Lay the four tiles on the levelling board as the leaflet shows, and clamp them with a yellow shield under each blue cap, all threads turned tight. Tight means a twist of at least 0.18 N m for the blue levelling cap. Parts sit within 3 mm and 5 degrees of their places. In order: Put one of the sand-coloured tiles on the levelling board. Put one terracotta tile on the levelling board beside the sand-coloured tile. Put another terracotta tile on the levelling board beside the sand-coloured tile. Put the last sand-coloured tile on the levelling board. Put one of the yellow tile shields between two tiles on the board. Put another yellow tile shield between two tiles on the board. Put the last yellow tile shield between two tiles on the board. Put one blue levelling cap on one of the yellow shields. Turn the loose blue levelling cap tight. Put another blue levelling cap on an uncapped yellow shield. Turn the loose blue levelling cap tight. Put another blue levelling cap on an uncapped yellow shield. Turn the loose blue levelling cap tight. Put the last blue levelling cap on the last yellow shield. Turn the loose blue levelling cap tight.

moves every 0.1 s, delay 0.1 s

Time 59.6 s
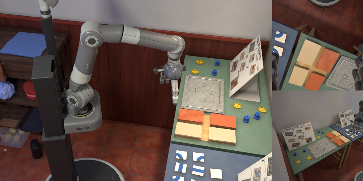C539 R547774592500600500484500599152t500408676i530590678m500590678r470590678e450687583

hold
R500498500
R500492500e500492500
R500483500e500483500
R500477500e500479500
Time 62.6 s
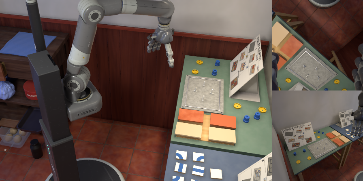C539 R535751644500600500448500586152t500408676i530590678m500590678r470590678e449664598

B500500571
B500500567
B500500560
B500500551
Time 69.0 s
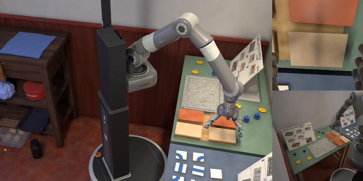C539 R622828575501600500598499481152t500408676i530590678m500590678r470590678e561692616

hold
R500500501
hold
hold
R500505501
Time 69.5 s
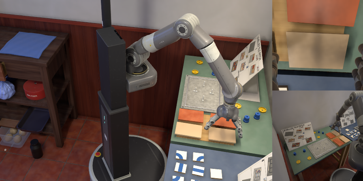C539 R622830575501600500598499481152t500408676i530590678m500590678r470590678e562693616

R500510501
R500516501
R500518501
R500515501499500500500
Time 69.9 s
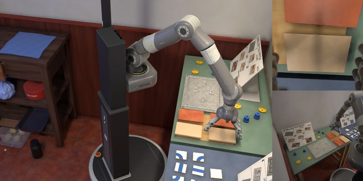C539 R622834575501600500598499481152t500408676i530590678m500590678r470590678e564695615

R500510501
R500504500
hold
hold
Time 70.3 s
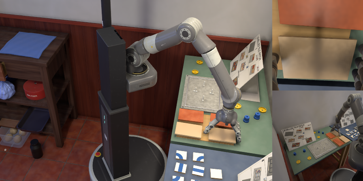C539 R623839576501600499598499481152t500408676i530590678m500590678r470590678e566697614

hold
Rt500504500i500496500m500496500r500496500
Rt500512500i500488500m500488500r500488500
Rt500510500i500491500m500491500r500491500
Rt500505502i500499501m500499501r500499501
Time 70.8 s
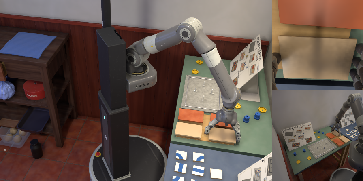C539 R623839575501600499598499481145t500414676i530582679m500582679r470582679e566697614

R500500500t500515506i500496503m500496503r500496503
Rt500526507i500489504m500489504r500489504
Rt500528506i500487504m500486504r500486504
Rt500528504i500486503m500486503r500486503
